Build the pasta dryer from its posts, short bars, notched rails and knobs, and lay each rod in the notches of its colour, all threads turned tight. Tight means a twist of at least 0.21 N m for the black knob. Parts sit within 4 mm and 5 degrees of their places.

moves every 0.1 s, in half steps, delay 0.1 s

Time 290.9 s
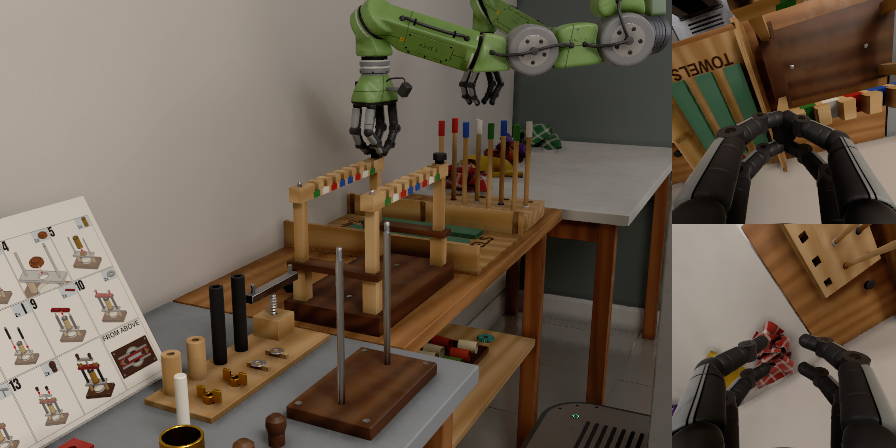C515 R600565816497600498411497455033t518475647i518525647m482524646r482475647e650525761 L519570652501600498422499438000t519504645i518494645m482496645r482506645e594521648

L503498500499614498500e498500501
L504498499500614497500e498498501
L503498498500616497500e497498500
L502498499500614497500e497500500
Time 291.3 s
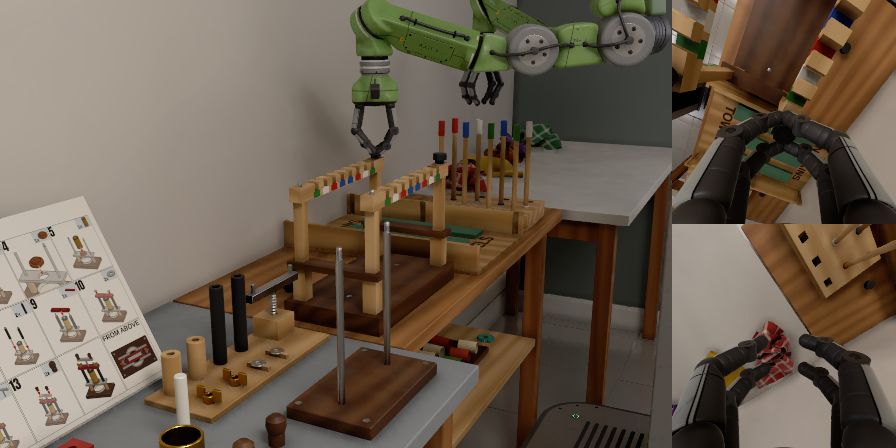C515 R600565816497600498411496455033t518475647i518525647m482524646r482475647e650525761 L519570652501600498401501516000t519504645i518494645m482496645r482506645e595521648

L502498499500614497500e498500501
L502498499500616497500e498500501
L502498499500616497500e498500501
L502498499502614499500t499478486e498500501
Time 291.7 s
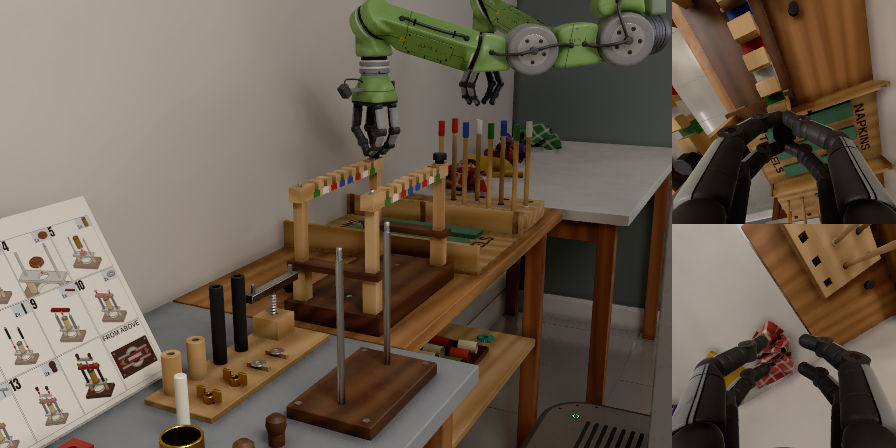C515 R600565816497600498411497455033t518475646i518525647m482524646r482475647e650525761 L519570652501600498446502584000t520503644i518494645m482496645r482506645e594521648

L502498499502614499500e500500500
L503498500500590500500
L503498500500546500500
hold
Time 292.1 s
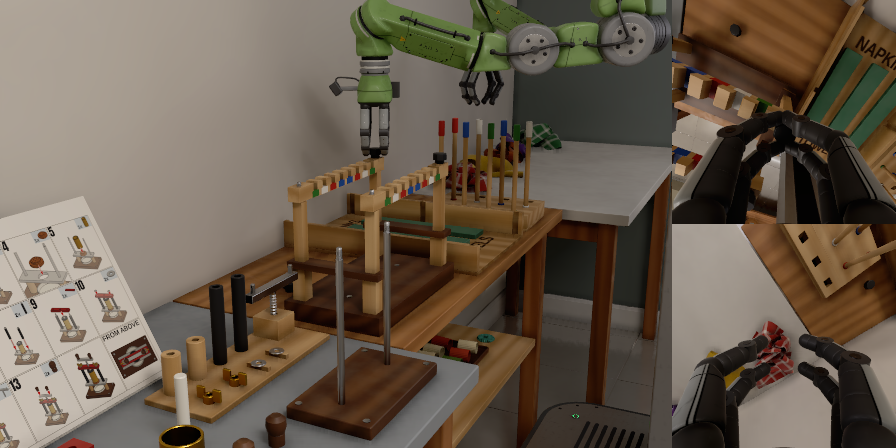C515 R600565816497600498411497455033t518475647i518525647m482524646r482475647e650525761 L519570652500600498513502599000t520503644i518493645m482497645r482506645e595521648

hold
L502498499499544498500
L502498499499582498500e498494501
L503498500502566499500
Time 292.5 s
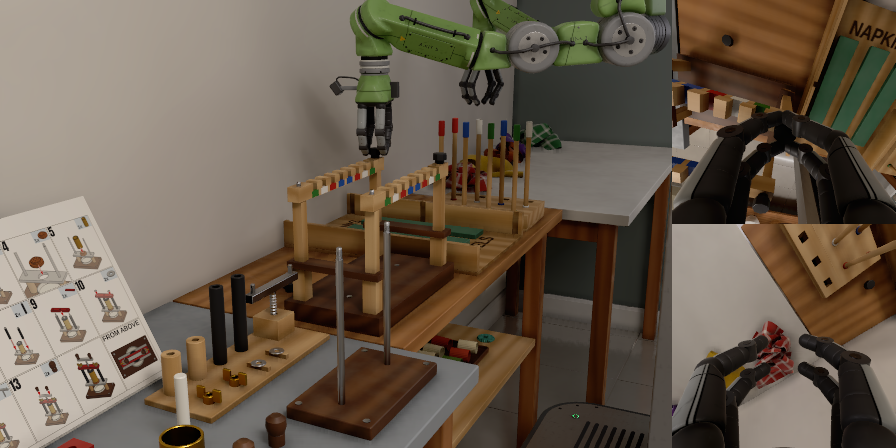C515 R600565816497600498411497455033t518475646i518525647m482524646r482475647e650525761 L519570652501600497535502594000t520503644i518494645m482496645r482506645e595520648

hold
L502500499500504500500
hold
Li500535476m500531477r500466477
Lt499488492i500524485m500521486r500477486
L502498499500498500500t499507499i500501497m500498498r500499497
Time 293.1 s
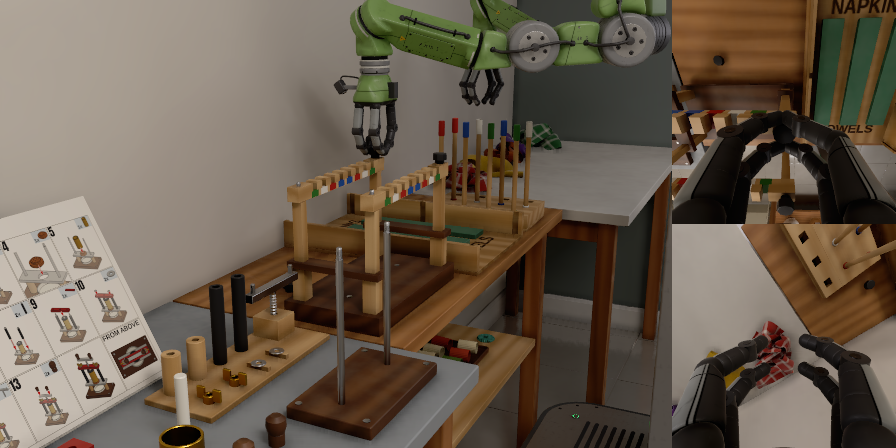C515 R600565816497600498411496455033t518475647i518525647m482524646r482475647e650525761 L519570652500600498552502585000t520503644i518493645m482496644r482506645e595520648

L502498499500490500500t499520502i500484501m500481502r500516501
L503498500500480500500t499520503i500482502m500480503r500518502
L504498499500470500500t499516503i500482503m500482503r500517503
L506498498500464503500t500506501i500492501m500492501r500508501
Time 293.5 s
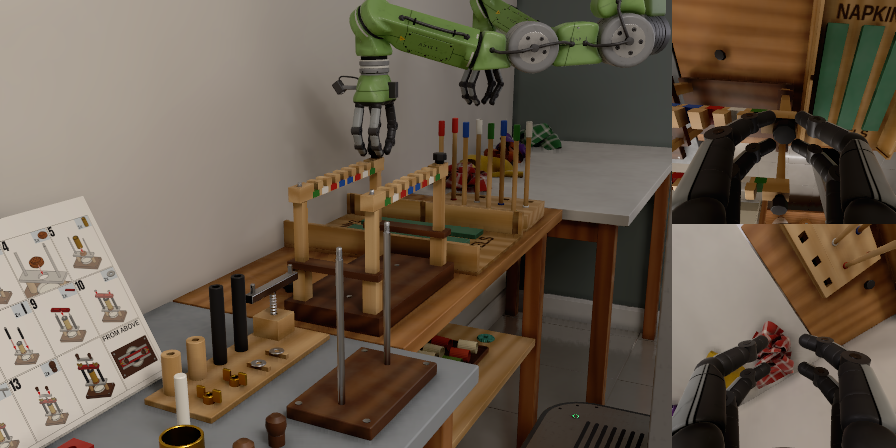C515 R600565816497600498411497455033t518475647i518525647m482524646r482475647e650525761 L519570652501600498543502590026t519522646i518480646m482480646r482520646e595520648

L510498497500460503500t500501500
L513500497500460500500
L514500499500460500500
L516500500500460500500
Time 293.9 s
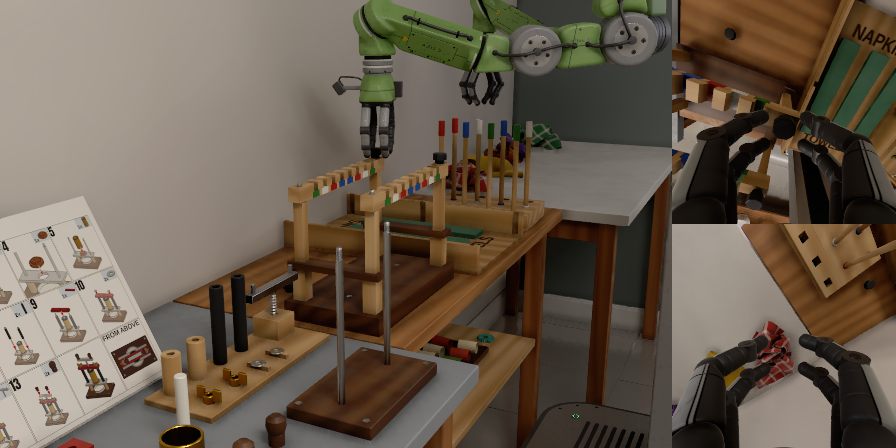C515 R600565816497600498411496455033t518475647i518525647m482524646r482475647e650525761 L521569652500600498516502599034t518525647i518475647m482475647r482525647e596522648

L515500503500460500500
L512498506501462502500
L508498504498470501500
L504498502500480500500
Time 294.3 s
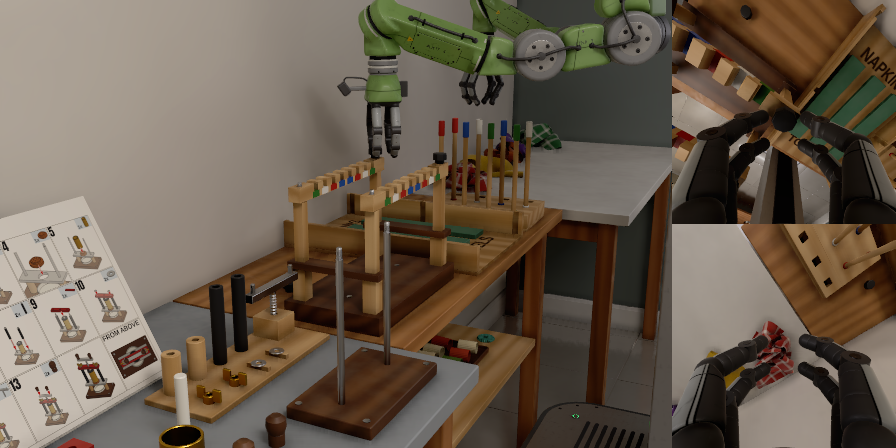C515 R600565816497600498411497455033t518475646i518525647m482524646r482475647e650525761 L523570653500600498487502599034t518525647i518475647m482475647r482525647e598524648

hold
L502500499
hold
hold
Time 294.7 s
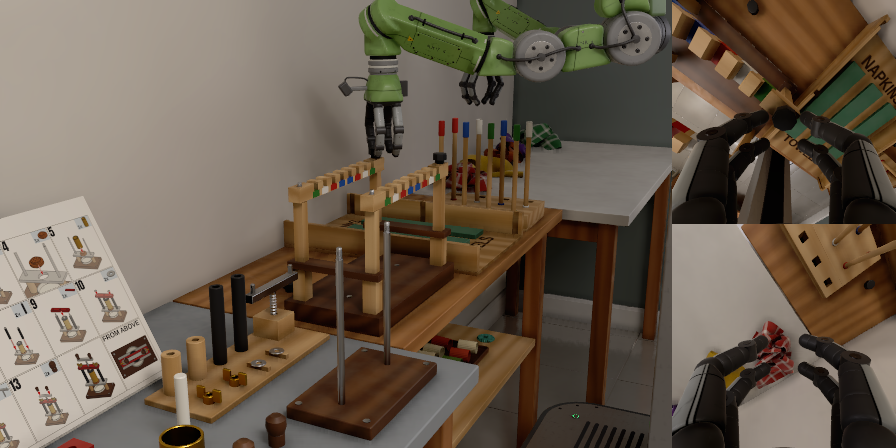C515 R600565816497600498411497455033t518475647i518525647m482524646r482475647e650525761 L523570653501600498481502598034t518525647i518475647m482475647r482525647e598524648

Lt500497500i500503500m500503500r500497500
Lt500495500i500505500m500506500r500495500
Lt500495500i500505500r500495500
Lt500495500i500505500m500506500r500495500
Lt500499500i500505500m500506500r500495500
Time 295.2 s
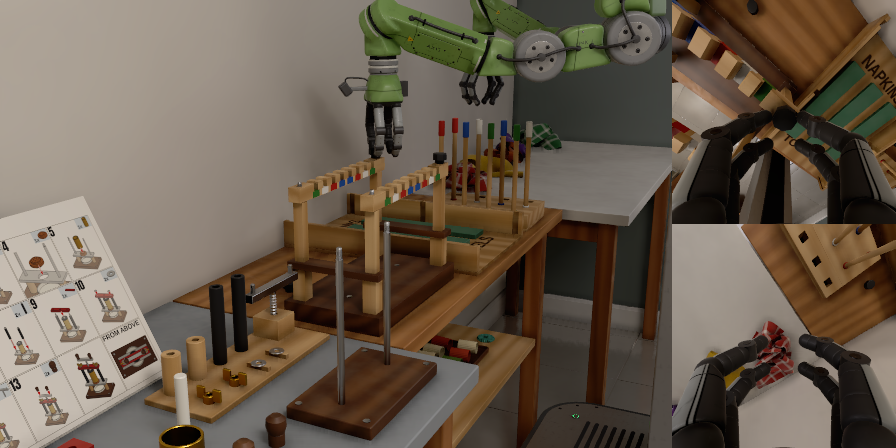C515 R600565816497600498411496455033t518475647i518525647m482524646r482475647e650525761 L523570653501600498482502598026t518521647i518479647m482481647r482520647e598524648

Li500501500m500506500r500495500
Lm500506500r500495500
Lm500506500r500495500
Lm500506500r500495500
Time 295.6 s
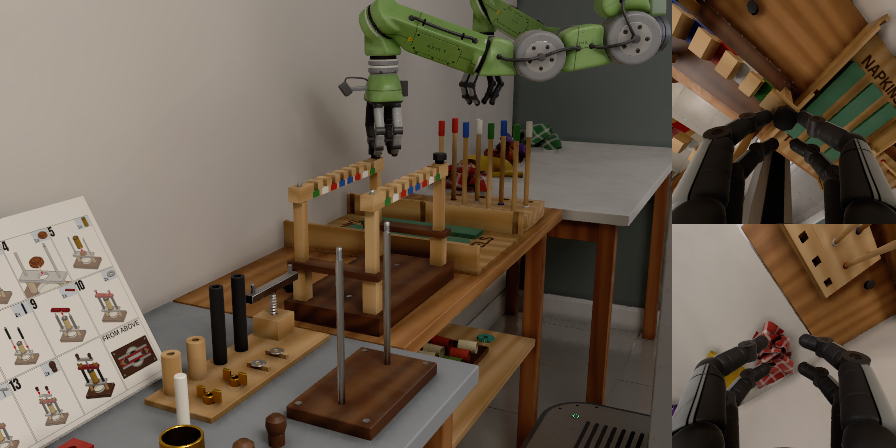C515 R600565816497600498411496455033t518475647i518525647m482524646r482475647e650525761 L523569653501600498482502598025t518521647i518480647m482487647r482515647e598524648

Lm500506500r500495500
Lm500506500r500495500
Lr500495500
Lr500495500
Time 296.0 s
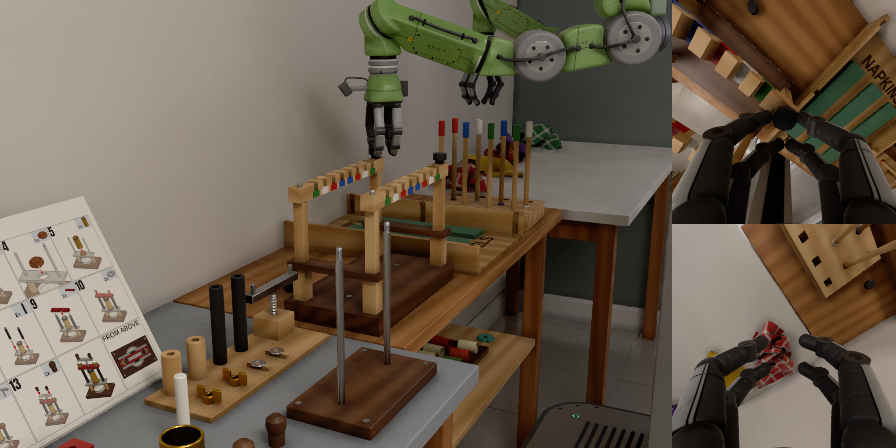C515 R600565816497600498411496455033t518475647i518525647m482524646r482475647e650525761 L523570653501600498482502598025t518521647i518480647m482494647r482509647e598524648

Lt500492498i500511497m500510495r500491496
Lt500480492i500527488m500526484r500476485
Lt500470485i500540477m500538471r500464473
Lt500469483i500542473m500540468r500462470
L502498499500504500500t500469483i500543473r500462471
L503498498500510500500
L502498496500520500500
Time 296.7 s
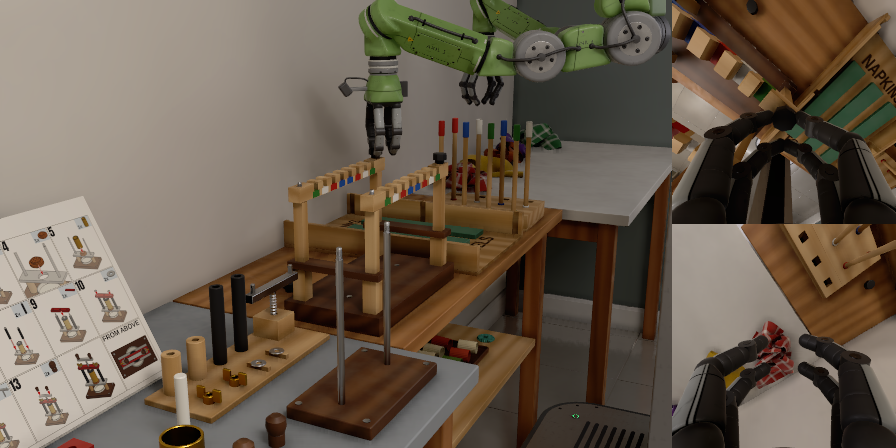C515 R600565816497600498411496455033t518475647i518525647m482524646r482475647e650525761 L523570653501600498483502598020t518518646i518482646m482496646r482505645e598524648

L502498493500528500500
L502498493500534500500
L502498493500534500500
L502498493500532500500
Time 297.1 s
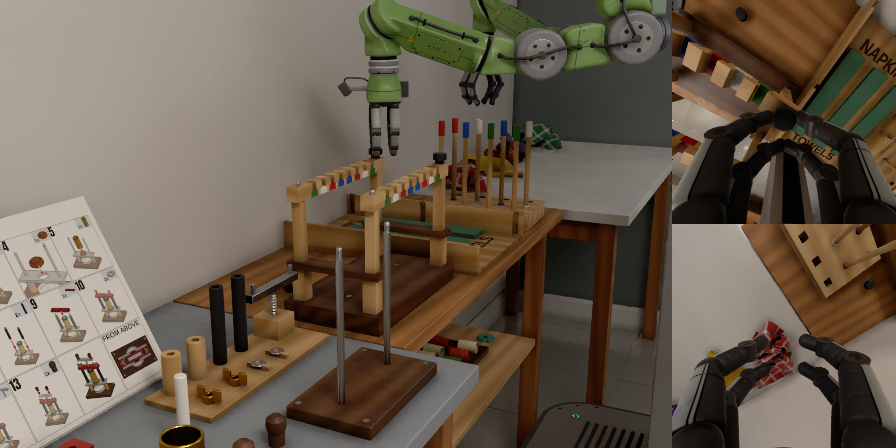C515 R600565816497600498411496455033t518475646i518525647m482524646r482475647e650525761 L523570652501600498501502600020t519518646i518482646m482496646r482505645e598523648

L501498494500528500500
L502498496500518500500
hold
hold
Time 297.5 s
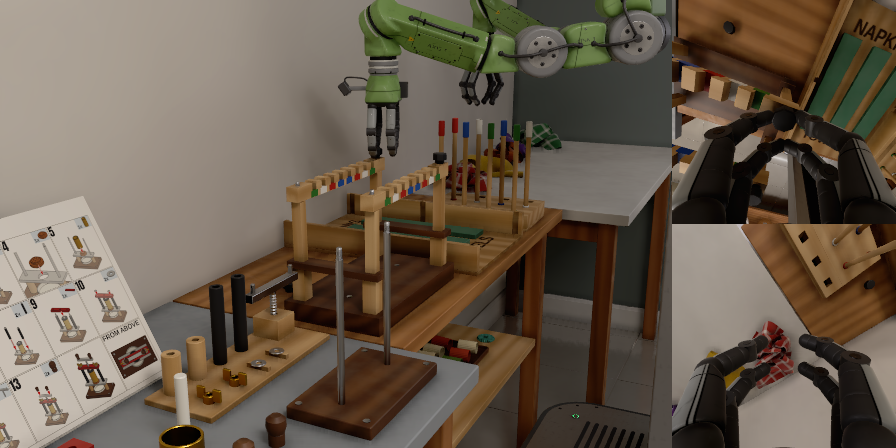C515 R600565816497600498411497455033t518475646i518525647m482524646r482475647e650525761 L523570652501600498519502598020t520518646i518482646m482496646r482505645e599522648

hold
L502498496500518500500
L501498494500534500500
L499498493500540500500
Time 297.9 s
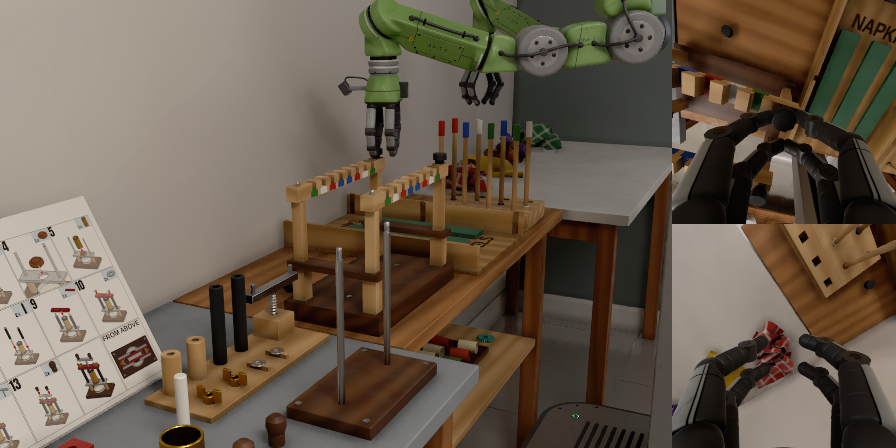C515 R600565816497600498411496455033t518475646i518525647m482524646r482475647e650525761 L523570651500600498527502596020t520518646i518482646m482496646r482505645e599522647

L499498493500538500500
L501498494500530500500i501542474
L501498494500522500500
L502498496500514500500i501542474
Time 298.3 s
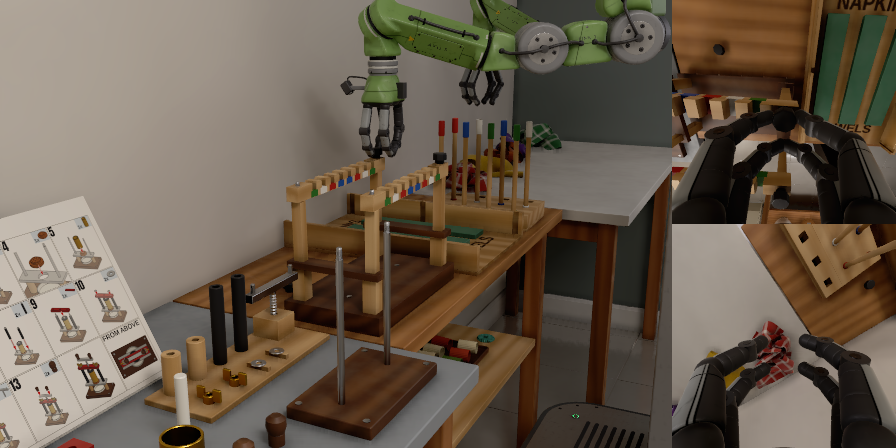C515 R600565816497600498411496455033t518475647i518525647m482524646r482475647e650525761 L523570650500600498549502587020t520518646i518482646m482496646r482505645e599520647

Li501542474
Li502541475
Li502541475
Lt499477489i501533483m500532479r500470481e492514499
Lt500492497i501512496m500512494r500489495e492514499
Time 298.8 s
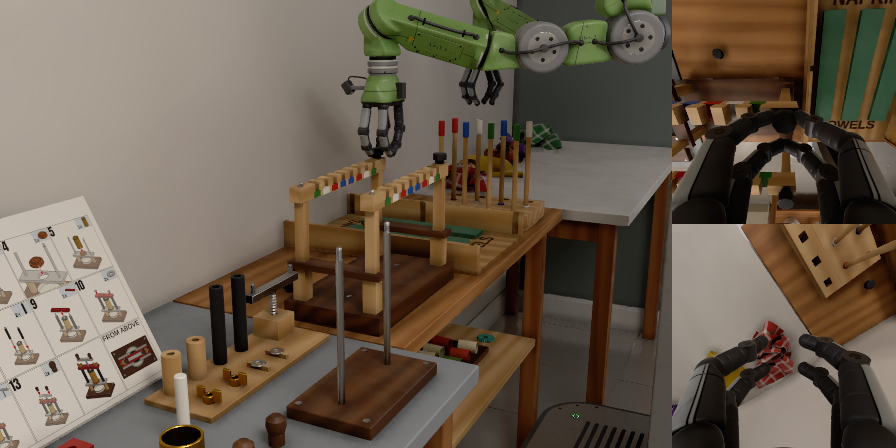C515 R600565816497600498411497455033t518475646i518525647m482524646r482475647e650525761 L523570650500600497552502585019t520517646i518483646m482496646r482505645e599520647

Lt500501500i500500501m500499500r500501500
Lt500501500i500499500
Lt500501500i500498500m500499500r500501500
Lt500501499i500498499m500499499r500501499
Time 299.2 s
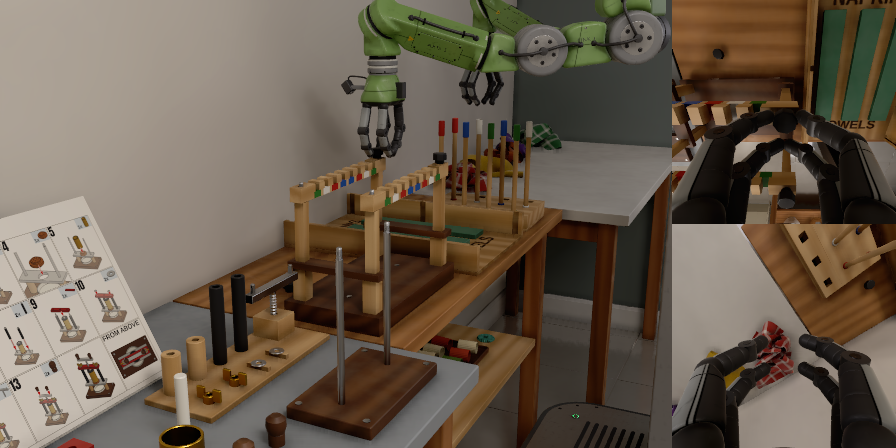C515 R600565816497600498411496455033t518475646i518525647m482524646r482475647e650525761 L523569650500600497552502585024t520520647i518481647m482494647r482508646e598521647

Lt499505500i500495500m500494500r500506500
Lt499509500i500492500m500485500r500515500
Lt499507500i500494500m500484500
Lt499502500i500498500m500488500r500510501
